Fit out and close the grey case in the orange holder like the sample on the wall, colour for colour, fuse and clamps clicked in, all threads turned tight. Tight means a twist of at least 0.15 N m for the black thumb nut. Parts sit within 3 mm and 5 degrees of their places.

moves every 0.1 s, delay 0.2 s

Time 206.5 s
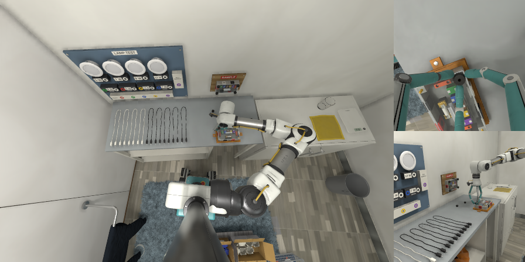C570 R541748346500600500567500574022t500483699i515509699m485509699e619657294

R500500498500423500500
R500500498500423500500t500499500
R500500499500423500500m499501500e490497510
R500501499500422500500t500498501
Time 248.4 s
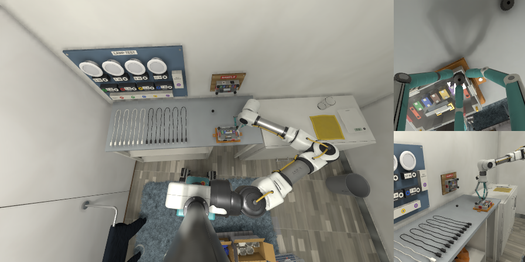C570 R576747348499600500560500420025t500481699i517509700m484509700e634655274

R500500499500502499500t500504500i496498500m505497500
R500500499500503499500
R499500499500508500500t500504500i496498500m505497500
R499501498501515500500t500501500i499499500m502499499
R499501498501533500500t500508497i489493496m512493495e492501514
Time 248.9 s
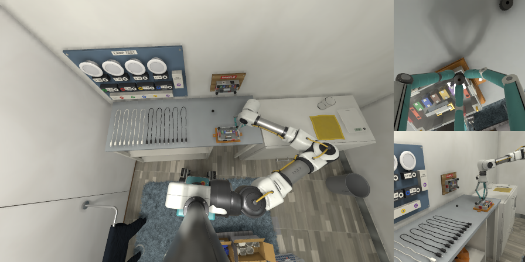C570 R576747348500600499558500419020t500483700i514508700m486508700e634655274

R499501499500551500500t500517494i478488491m522487490
R499501499500564500500t500519493i474487489m524485489
R500501499500570500500t500515494i479491491m519487491e490504517
R500500499500572500500t500514495m518486492
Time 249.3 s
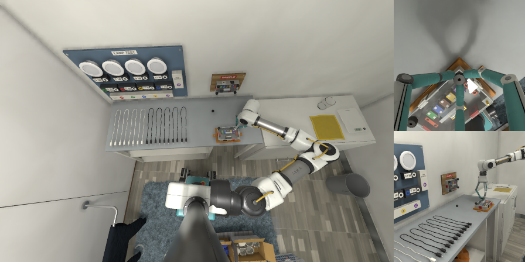C570 R575747348499600500522500403016t500486699i513506699m489508699e634655274

R500500499500573500500
R500500499500573500500e490504517
R500501499499573500500
R500501499499573500500
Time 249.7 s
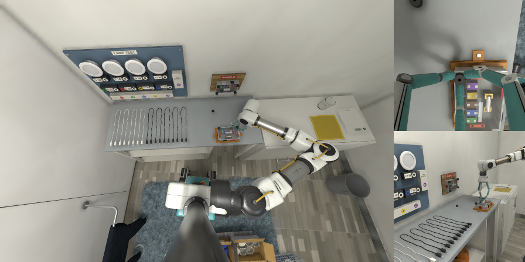C570 R576747348499600500445500417016t500486698i513507699m488508699e634655273

R500501499500573500500
R500500499500573499500i478491491m518485491e491503516
R500500499500573499500i477490490m519484490
R500500499500573500500t500516494i474488489m522482489
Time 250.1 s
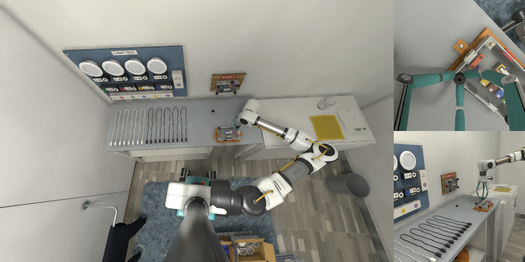C570 R576747348499600500401499484016t500486698i513507699m488508699e634656273

R500501499500573500500t500519493i472486487m525482487
R500501499500573500500t500520492i471486486m526482487e492505514
R500501499500570500500
R500500499500557500500m526481487
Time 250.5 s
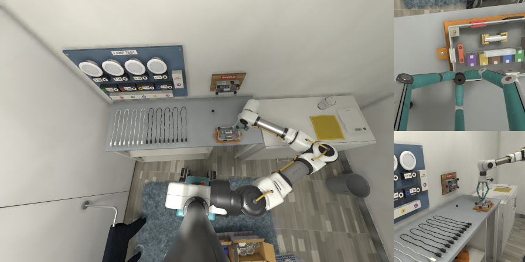C570 R576747348500600500422500562015t500486698i513507699m488507699e635657273

R500500499500541500500
R500500499500529500500
R500500499500524500500
R500500499500522500500e491501516
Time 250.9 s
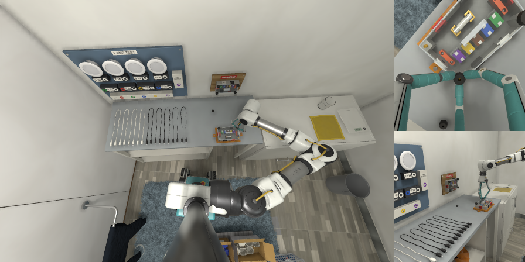C570 R576747348500600500472500596015t500486698i513507699m488507699e635658273

R500500499500521500500
R500500499500521500500
R500500498500521500500
R500500498500521500500
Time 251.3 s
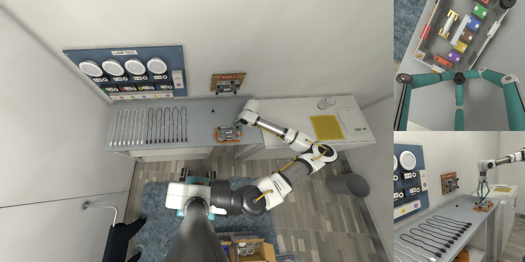C570 R576747348500600500497500600015t500486698i513507699m489507699e635658273

R500500498500521499500
R500500498500521499500t500520493i469488486m525481487
R500500498500521500500
R500500498500521500500
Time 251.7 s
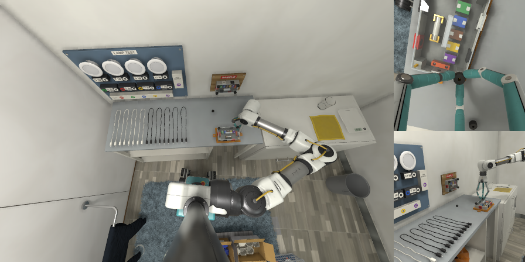C570 R576747348500600500521500598015t500486698i513506699m489507699e635658273

R500500498500520500500
R500500498500516500500i469489486m524480487e490501517
R499500499500512500500
R500500499500509500500
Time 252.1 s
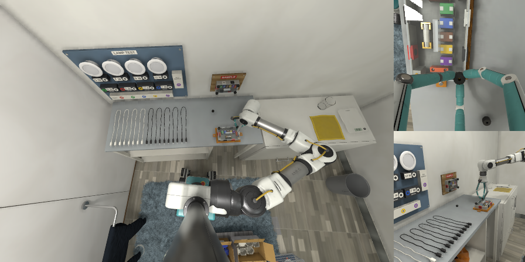C570 R576747348500600500543500590015t500486698i513506699m489508699e635659272

R500500498500508500500
R500500498500507500500i468490486m523479487
R500500498500507500500
R500500498500507500500
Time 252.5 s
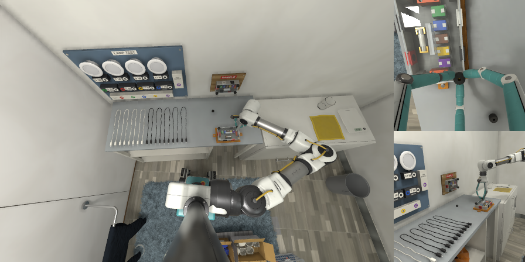C570 R576748348500600500553500585015t500486698i513506699m489508699e635659273

R500500498500507500500
R500500499500507499500
R500500499500507499500t501520493m523478487
R499500499500508500500
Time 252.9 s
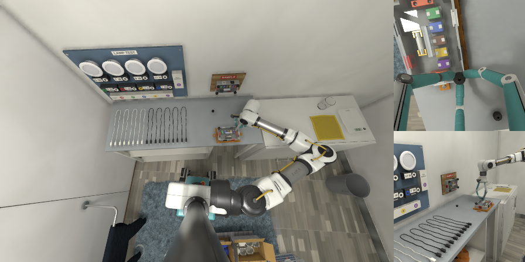C570 R576748348500600500559500581015t500486698i513506699m489507699e635659272

R500500498500508500500
R500500498500508500500
R500500498500507500500t501520493i467491486m522477487
R499500498500500500500
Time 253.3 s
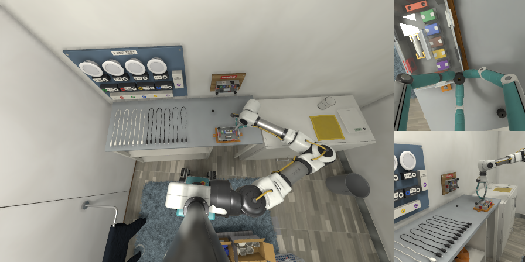C570 R576748348500600500566500575015t500486698i513506699m489507699e635659273

hold
hold
hold
hold
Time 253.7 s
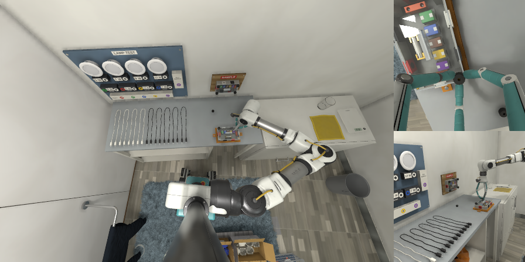C570 R576748348500600500566500575015t500485698i513506699m488507699e635659273

R499500499500501500500
R499500499500503500500
hold
hold
hold
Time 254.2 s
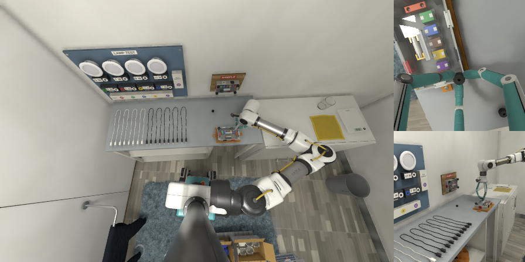C570 R576748348500600500567500574015t500485698i512506699m488507699e635659273

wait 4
R498499499
hold
hold
Rt500510497i483496494m512488495
R499500498t500499500i500500501m500500501
Ri501501500m499500500
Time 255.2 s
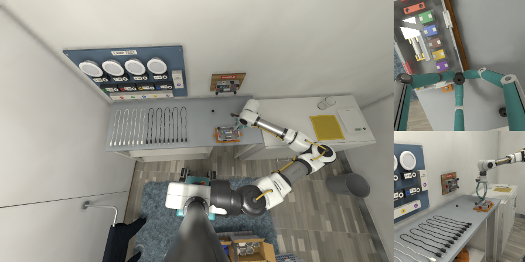C570 R575747348500600500568500574015t500485698i512506699m488507699e634659273

Rt500498500i501501500m499500500
Rt500498500i501501499m498500499
Rt500498499i501501499m498500499
Rt500496500i504503500m494503499
hold
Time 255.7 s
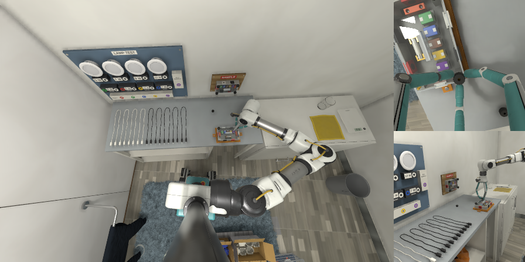C570 R575747348499600500568500573021t500482699i515507699m486509700e634659273

Rt500497501
Ri502502500
Ri501501500
hold
hold
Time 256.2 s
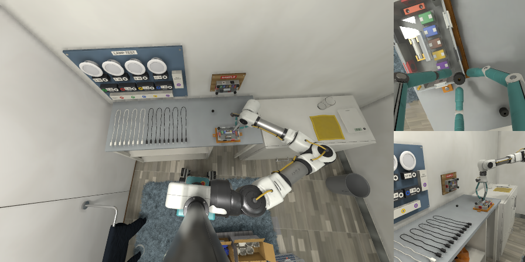C570 R575747348499600500568500573032t500478699i519511699m480511699e635659273

hold
R499500499
R499497499
R500492499500498500500
R502486500500494500500
R507484503501486500500
R513486507501474499500
R520490512500461499500
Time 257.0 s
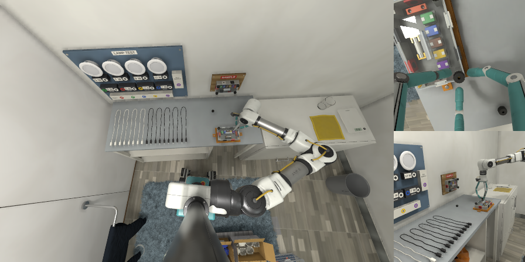C570 R576745348499600500566500575032t500478699i519511699m480511699e635658272

R526495516500448499500e492497515
R530498519500440500500e491497517
R533500520500434500500e490498518
R534500520500432500500e489501520
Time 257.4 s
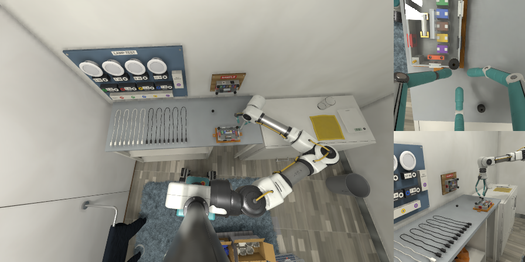C570 R581741352500600500534500594032t500478699i519511699m480511699e635657272

R534500521501431499500e488501522
R534500521501431499500
R534500521501431499500
R532501519501435500500
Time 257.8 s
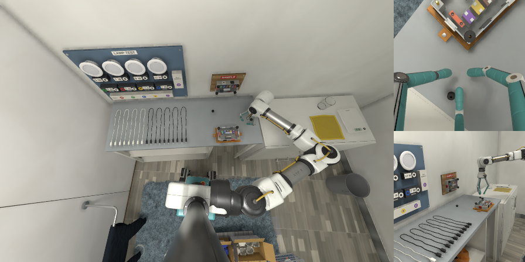C570 R592741359499600500460500592032t500478699i519511699m480511699e635656272

R528504517500441500500
R522508513500453499500e483505528
R515512509500466499500
R509513504501479499500
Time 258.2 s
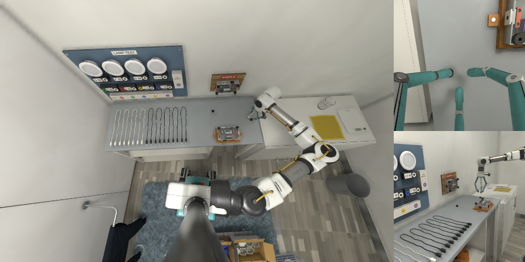C570 R603741366499600500409499541032t500478699i519511699m480511699e634656273

R504511501
R501507500
hold
hold
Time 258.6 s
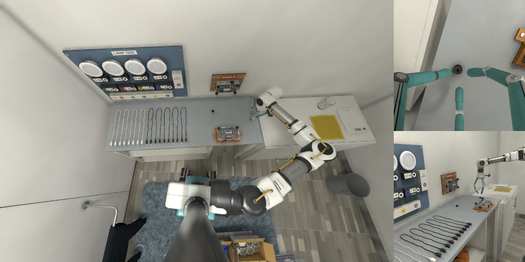C570 R607745369499600500401499511032t500478699i519511699m480511699e633657275

hold
hold
R499505498
R500511498
R500518497500499499500
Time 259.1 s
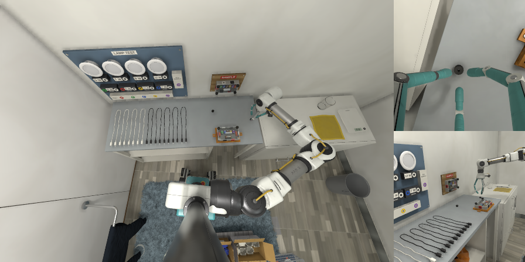C570 R608746369499600500401499510032t500478699i519511699m480511699e633657275

R500523498
R500524498
R500522498t500502500i498499500m501499500
R500517498500500500500t500504500i496498500m503498500
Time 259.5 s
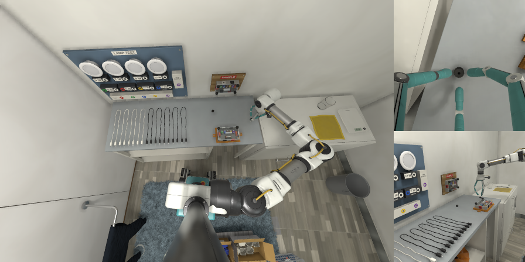C570 R608751369500600500400500509032t500478699i519511699m480511699e633659276

R499512497
Rt500504500i496498500m503498500
Rt500504500i496498500m503498500
Rt500504500i496498500m503498500
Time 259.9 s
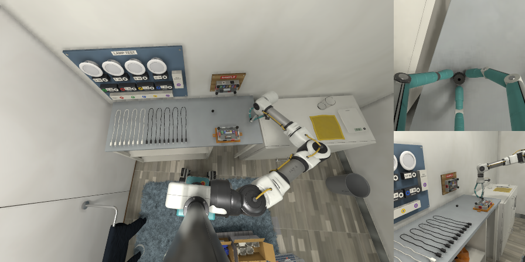C570 R608757369500600500400500509025t500482699i516509699m482510699e632662276

Rt500504500i496498500m503498500
Rt500501499i498498499m502499499
Rt500506498i491495497m509495497
Rt500511496i485491494m515492495
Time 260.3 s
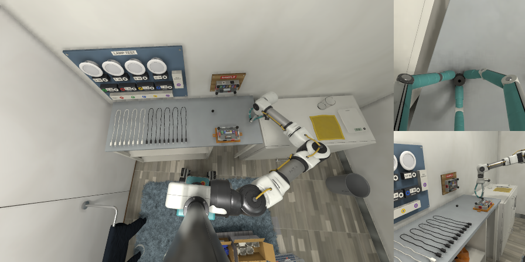C570 R608758369500600500400500509019t500485699i513508700m485509699e632662276

Rt500513496i483490493m517491494
Rm516491494
R499498498
R499493498
